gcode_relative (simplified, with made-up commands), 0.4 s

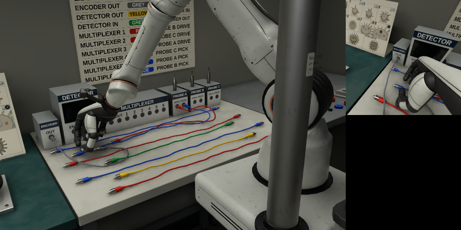R 641 351 20, -4 40 -91, 100 10 0, 14, tips 24 42 155, 24 92 157, 9 62 105, -14 57 93, -31 56 84. Base. Camera -376 525 482, 83 -44 -34, -48 -88 -4

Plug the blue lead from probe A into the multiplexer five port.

G91 G1 X-1.6 Y4.3 Z-19.1 A0.0 B0.0 C0.0 S7.7
M100 (thumb) 0.1 2.6 0.1
M100 (index) 0.6 -6.2 0.4
